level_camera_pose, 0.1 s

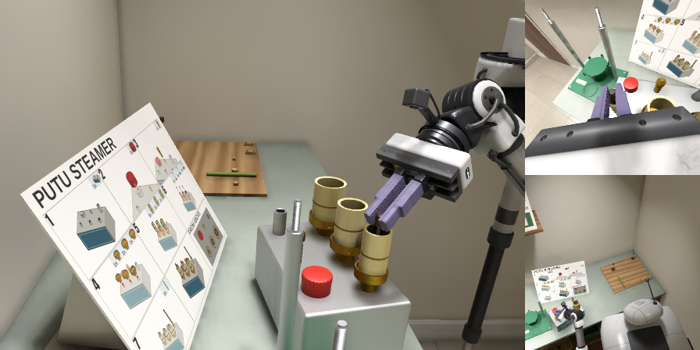R 164 261 538, -64 54 -55, -65 1 76, 12. Camera 473, 2 37 93, 100 -6 0
R541565384436554445435501576012

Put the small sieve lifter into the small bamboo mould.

R541566384437555445435501576023
